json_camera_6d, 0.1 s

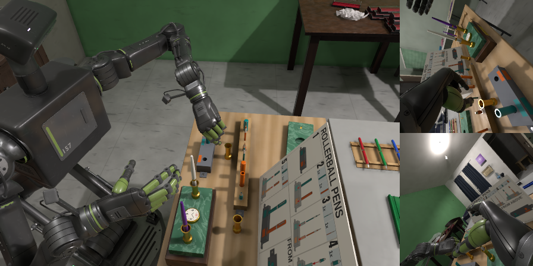R -108 77 665, 41 -65 64, 87 7 -48, 96, tips 15 -12 123, 21 106 124, 4 106 125, -13 107 122, -28 104 102. L 58 16 958, 56 61 57, -1 -68 74, 10, tips 15 -29 124, 15 -65 125, 6 -44 74, -9 -40 66, -22 -39 60. Camera 801, -5 -72 -69
{"right": {"position": [-0.108, 0.077, 0.665], "rotation": [-0.269, -0.756, -0.596, 0.872, 0.073, -0.485], "gripper": 0.096, "thumb": [0.015, -0.012, 0.123], "index": [0.021, 0.106, 0.124], "middle": [0.004, 0.106, 0.125], "ring": [-0.013, 0.107, 0.122], "little": [-0.028, 0.104, 0.102]}, "left": {"position": [0.058, 0.016, 0.958], "rotation": [-0.830, 0.414, 0.373, -0.007, -0.678, 0.735], "gripper": 0.010, "thumb": [0.015, -0.029, 0.124], "index": [0.015, -0.065, 0.125], "middle": [0.006, -0.044, 0.074], "ring": [-0.009, -0.040, 0.066], "little": [-0.022, -0.039, 0.060]}}

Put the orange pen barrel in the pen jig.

{"right": {"position": [-0.108, 0.078, 0.665], "rotation": [-0.270, -0.756, -0.597, 0.872, 0.072, -0.485], "gripper": 0.096, "thumb": [0.015, -0.012, 0.123], "index": [0.021, 0.106, 0.124], "middle": [0.004, 0.106, 0.125], "ring": [-0.013, 0.107, 0.122], "little": [-0.028, 0.104, 0.102]}, "left": {"position": [0.084, 0.046, 0.922], "rotation": [-0.816, 0.494, 0.300, -0.140, -0.672, 0.727], "gripper": 0.011, "thumb": [0.015, -0.029, 0.124], "index": [0.015, -0.065, 0.126], "middle": [0.006, -0.044, 0.073], "ring": [-0.009, -0.040, 0.065], "little": [-0.021, -0.039, 0.060]}}
